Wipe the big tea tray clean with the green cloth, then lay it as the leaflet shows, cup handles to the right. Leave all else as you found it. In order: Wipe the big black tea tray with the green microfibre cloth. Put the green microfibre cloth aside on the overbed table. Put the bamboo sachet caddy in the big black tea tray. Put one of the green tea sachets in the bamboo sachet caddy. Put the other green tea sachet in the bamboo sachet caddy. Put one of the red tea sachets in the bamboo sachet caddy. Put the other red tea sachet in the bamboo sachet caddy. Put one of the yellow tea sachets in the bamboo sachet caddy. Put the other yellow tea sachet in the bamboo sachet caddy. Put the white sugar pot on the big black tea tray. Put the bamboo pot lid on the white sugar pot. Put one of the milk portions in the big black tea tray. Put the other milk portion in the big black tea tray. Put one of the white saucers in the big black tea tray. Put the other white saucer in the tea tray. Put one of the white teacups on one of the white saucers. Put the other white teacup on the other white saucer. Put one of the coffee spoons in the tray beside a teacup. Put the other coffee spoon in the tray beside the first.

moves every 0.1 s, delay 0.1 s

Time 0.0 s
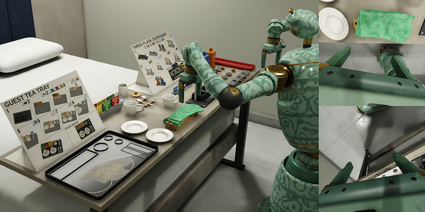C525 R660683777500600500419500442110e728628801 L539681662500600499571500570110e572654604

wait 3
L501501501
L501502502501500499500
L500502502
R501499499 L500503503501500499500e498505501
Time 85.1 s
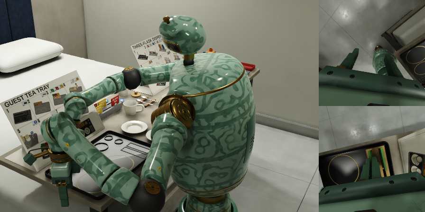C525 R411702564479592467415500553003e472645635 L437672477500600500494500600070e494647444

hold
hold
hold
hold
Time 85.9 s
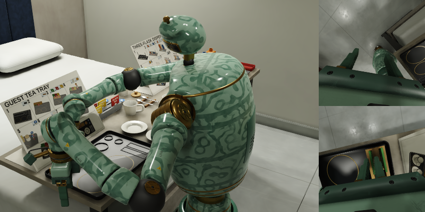C525 R411703564480593468415500553014e472645634 L437672477500600500494500600070e494647444

Re497486499
Re497481498
Re498481497
R500498500e499482496
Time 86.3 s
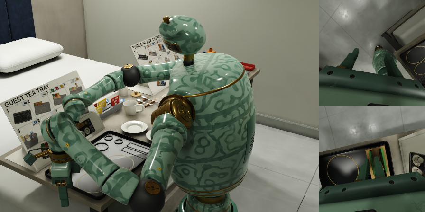C525 R411703564480593468415500553014e471639633 L437672477500600500494500600070e494647444

Re499488497
R500499501
hold
hold
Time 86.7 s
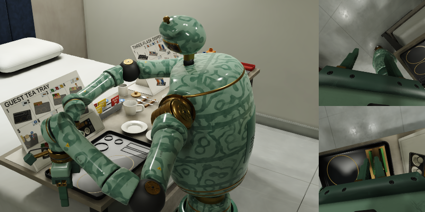C525 R411703564480593468415500553014e471636632 L437672477500600500494500600070e494647444

R501497500 L500498498
R500486500 L496492490
R500474502500501500500 L492488483e500489498
R502470507501505500500 L492497483e502491498
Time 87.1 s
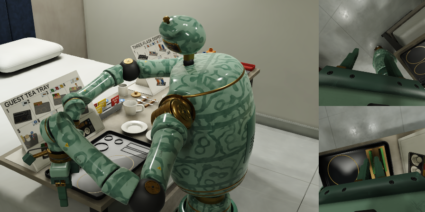C525 R411699564480593468415500553014e471632633 L435670474500600500494500600070e494645443

R505473513502510499500 L494508486e503498499
R507481518502515498500 L497509492
R507488522502518498505
R507493523503520497500
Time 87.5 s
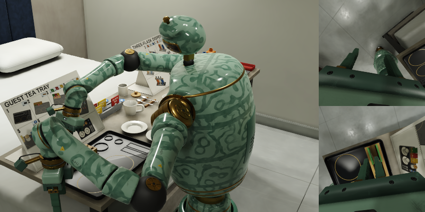C525 R413689570477594474426500567014e472623640 L433672469500600500494500600070e495645443

R508496523503520497500
R508497523502519497500
R508498523502519497500
R509498523502519496500
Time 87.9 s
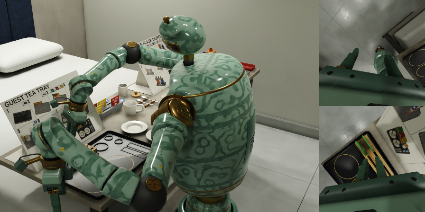C525 R416688580474595485448500585019e473618645 L433672469500600500494500600070e495645443

R509499523501519496500 L500499500
R509500523501519497500
R509500523501520497500
R509499522501520496500
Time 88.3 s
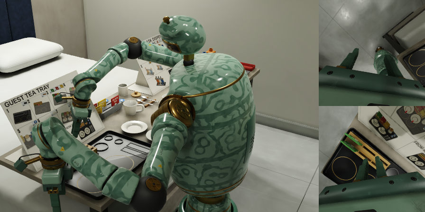C525 R420688590476597493474500597019e475615650 L433672469500600500494500600070e494645443

R509500522501519496500
R509500522501519496500
R509500523500519496500
R510500523500519496500
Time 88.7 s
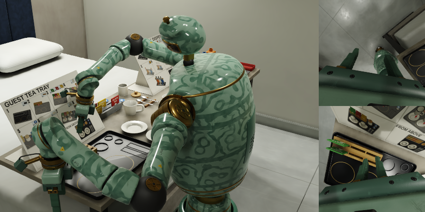C525 R423687599481598501503500600019e476614655 L433672469500600500494500600070e494645443

R510500522500519496500
R509500521499519496500
R509500521499519497500
R510500522499519497500
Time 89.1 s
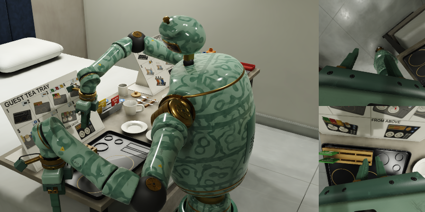C525 R427688608487599504531500595019e479613661 L433672469500600500494500600070e494645443

R510500522498519496500
R510500521498520496500
R509500521498520497500
R509500521498519497500
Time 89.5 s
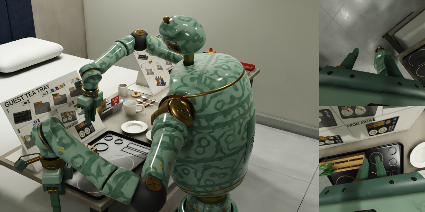C525 R431688618493600504557500582019e482613668 L433672469500600500494500600070e494645443

R510501521498519497500
R509500521498519497500
R509500520497519498500
R509500521497519498500
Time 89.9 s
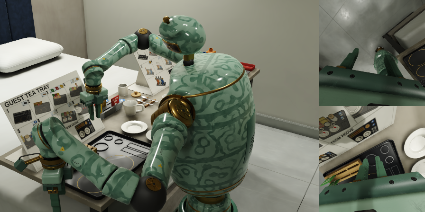C525 R434688627498600502578500563019e486614676 L433672469500600500494500600070e494645443

R509500521497519498500
R508500521497519498500
R507500521497519498500
R506500521497520499500
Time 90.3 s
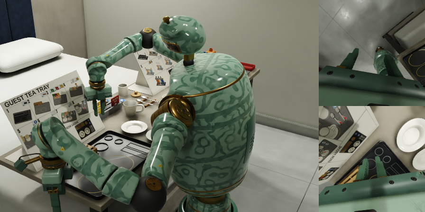C525 R438688636501600498592500538019e491616684 L433672469500600500494500600070e494645443

R506500522497520499500
R506500522496519499500
R505500522496519500500
R503500523497519500500
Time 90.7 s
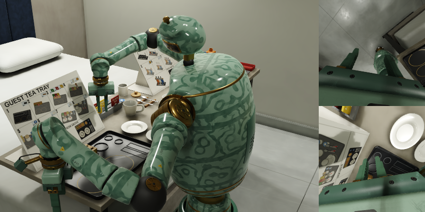C525 R440688645501600492600500510019e498618691 L433672469500600500494500600070e494645443

R503499524497519500500
R501499525496519500500
R500500526496519501500
R497500527497519501500
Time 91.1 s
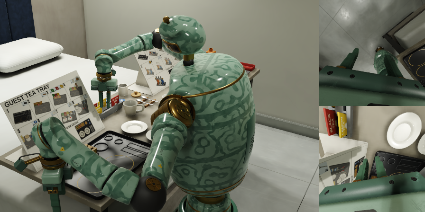C525 R441688655498599487598500481019e505621697 L433672469500600500494500600070e494645443

R494500528497519501500
R485500533497519501500
R476500537497517501500
R467501536498511501500
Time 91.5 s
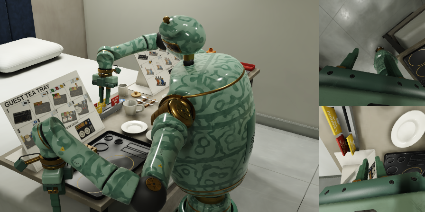C525 R436689668492598483589499455019e508623699 L433672469500600500494500600070e494645443

R463504532499506501500
R469509523500503501500
R480512514501502501500
R491508507
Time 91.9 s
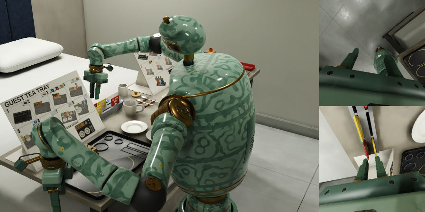C525 R422692680491598482585498447019e499627693 L433672469500600500494500600070e494645443

hold
hold
R500500499
hold
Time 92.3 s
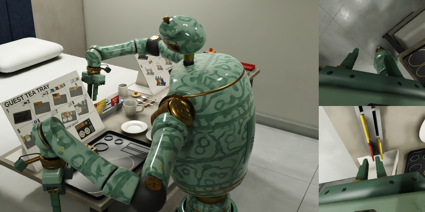C525 R421693681490598483584500446019e498628693 L433672469500600500494500600070e494645443

hold
hold
R501500499 L501499501
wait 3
R501512500
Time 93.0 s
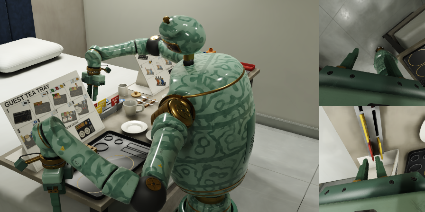C525 R421693681490598483585500447019e498628693 L433672469500600500494500600070e494644443

R501524500
R501527500
R500522500
R500513500
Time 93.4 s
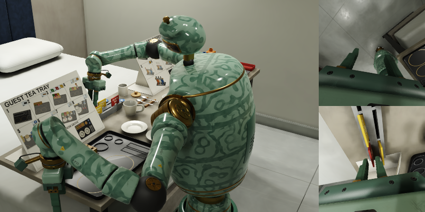C525 R421702681490598483585499447019e497633692 L433672470500600500494500600070e494644443

hold
hold
R501499500500500500480
hold
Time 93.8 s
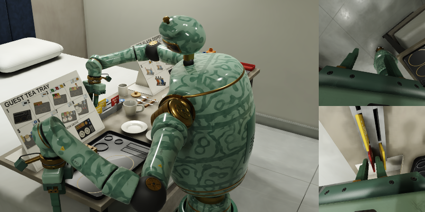C525 R421705681490598483585500447019e497634692 L433672469500600500494500600070e494644443

hold
hold
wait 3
R501487500e500489500
R501474500
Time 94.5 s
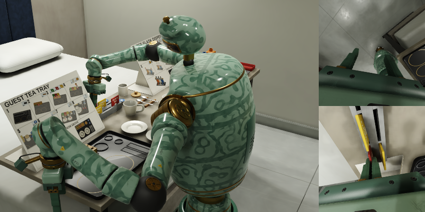C525 R421704681490598483585499447003e497632692 L433672470500600500494500600070e494644443

R500466499
R500467499
R500466500
R502466499
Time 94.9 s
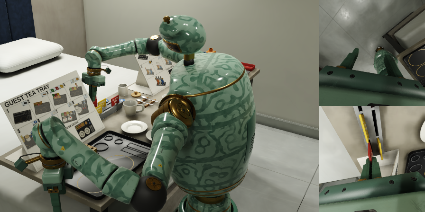C525 R421691681490598483585500447003e499625693 L433672469500600500494500600070e494644443

R511466492
R521469484
R532479476
R537490469
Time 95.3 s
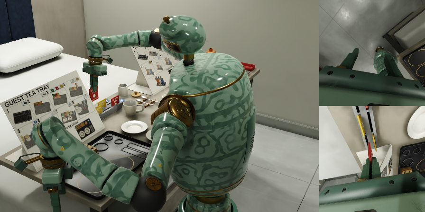C525 R427677677489598484584501447003e506617697 L433672469500600500494500600070e494644443

R533498461498500500500
R525500453
R513501448498500500500
R502501445
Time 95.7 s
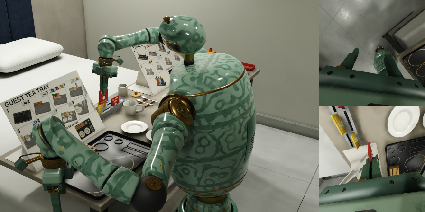C525 R439676659489598483584500446003e510617699 L433672470500600500494500600070e494644443

R494501445498499501500
R489501446497499501500
R485500447497500502500e470498475
R482500448498500502500
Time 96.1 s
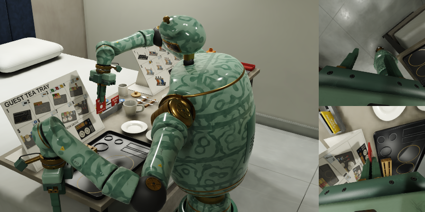C525 R436676637488597480585499447003e498616690 L433672469500600500494500600070e494644443

R480500448498500502500
R479501449497500502500
R479500450
R479501450498500502500
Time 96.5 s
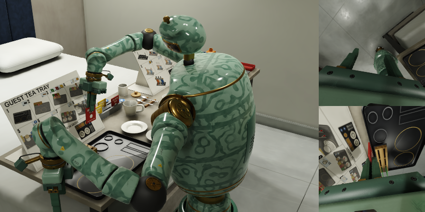C525 R428676615486596477585499447003e485617676 L433672469500600500494500600070e494644443

R478502448498500502500
R479504449498500502500
R480509454498500502500
R482514460498500503500
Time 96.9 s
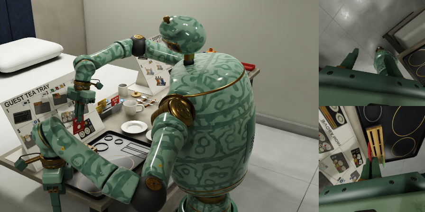C525 R419678593485596475585499447003e476620658 L433672469500600500494500600070e494644443

R488523473
R494529487
R498529496499500501500
R500523500
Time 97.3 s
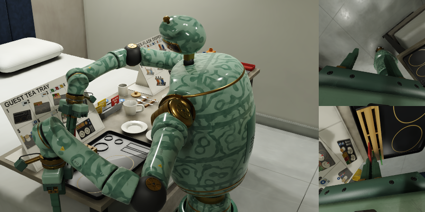C525 R415688583484595474585500447003e473628650 L433672469500600500494500600070e494644443

R500513500
R500504500
hold
hold
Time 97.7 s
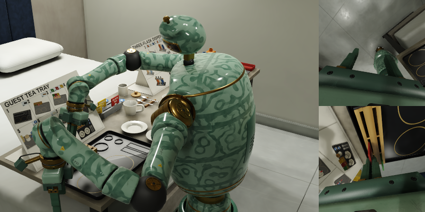C525 R415693583483595473585500447003e473630650 L433672469500600500494500600070e494644443

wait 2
R500499501
hold
R501499501
hold
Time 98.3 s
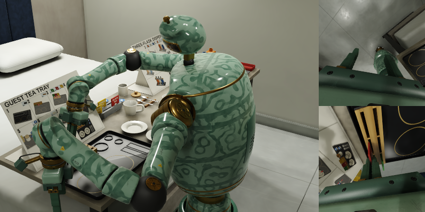C525 R415693584483595473585500447003e473630651 L433672469500600500494500600070e494644443

hold
R500500500
R501502500
R502504499
R501505500
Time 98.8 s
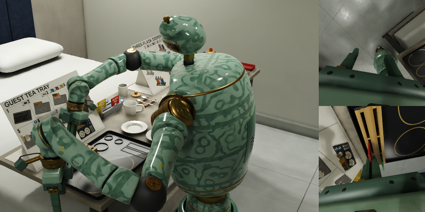C525 R415694584483595473585500447003e473631651 L433672469500600500494500600070e494644443

R501506500
R501505501
R502504502
R502504502
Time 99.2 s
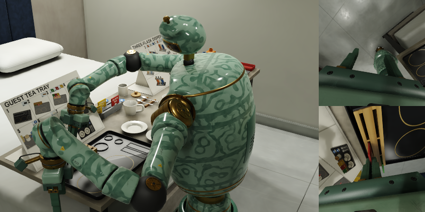C525 R415696584483595473585500447003e473632651 L433672469500600500494500600070e494644443

R501504500
R500505500501499499500
R500505499503499498500
R500505499503500498500
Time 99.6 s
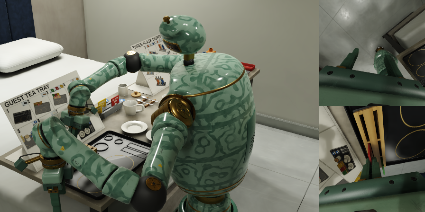C525 R415698584484595474585500448003e473633650 L433672469500600500494500600070e494644443

R500504500503500498500
R500505500503500498500
R500505499503500498500
R500505499503500499500
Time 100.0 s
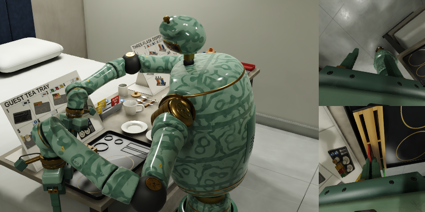C525 R415700583487597478585500448003e472633646 L433672469500600500494500600070e494644443

R500505499503501499500
R500505499503501498500
R500505499503500498511
hold
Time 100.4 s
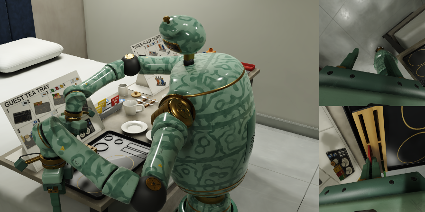C525 R415703583489598482585499447003e471634641 L433672469500600500494500600070e494644443

R500501500501500500500
R500500500
hold
hold
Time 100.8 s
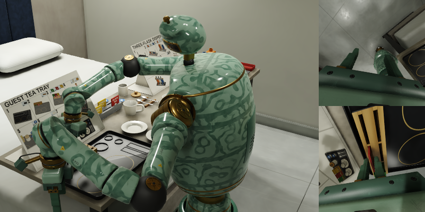C525 R415703582490598483585500447014e471634641 L433672469500600500494500600070e494644443

R500497500
R500486500
R501474502
R504468511
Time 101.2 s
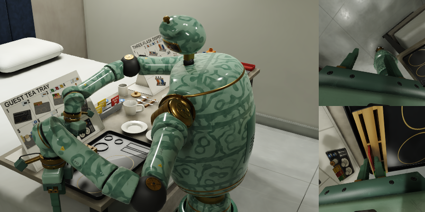C525 R414700582490598483585500447014e471631641 L433672469500600500494500600070e494644443

R507469522500500500505
R510477537
R513487548
R514494554
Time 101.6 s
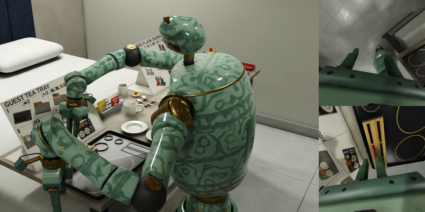C525 R417689594489598484585501447019e475623656 L433672469500600500494500600070e494644443

R515498555500500499500
R515500555
R515501555
R515501555
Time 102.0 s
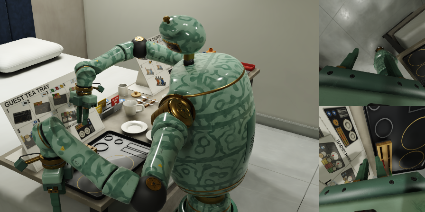C525 R423688617489598483585500447019e484622676 L433672469500600500494500600070e494644443

R515501555
R514501555e528497532
R514501555e529497529
R515500554e530499527
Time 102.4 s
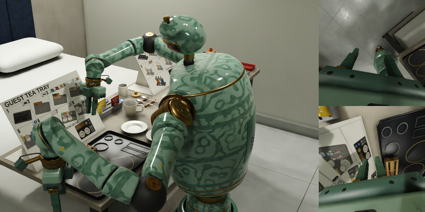C525 R429688640489598483585500447019e496621690 L433672469500600500494500600070e494644443

R515500554e529500524
R515501554
R514501553500501499500
R514500553
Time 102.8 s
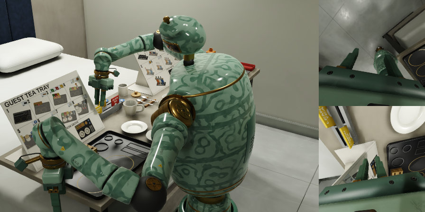C525 R435688663489598483585500447019e509622700 L433672469500600500494500600070e494645443

R514500554
R514501554
R515502553
R514504552
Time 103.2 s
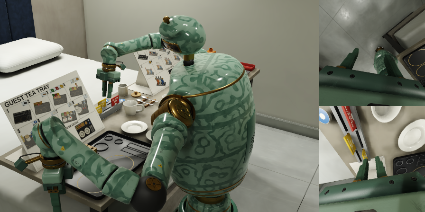C525 R441689686490598483584500446019e518624705 L433672469500600500494500600070e494645443

R513506548
R510510536
R506511523
R503507511
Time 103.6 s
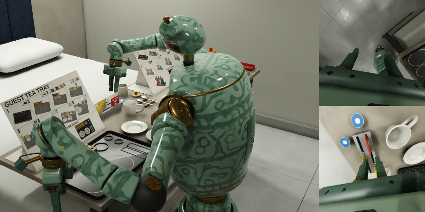C525 R445692704490598483584499446019e522626707 L433672470500600500494500600070e494645443

hold
hold
hold
hold
R500511500
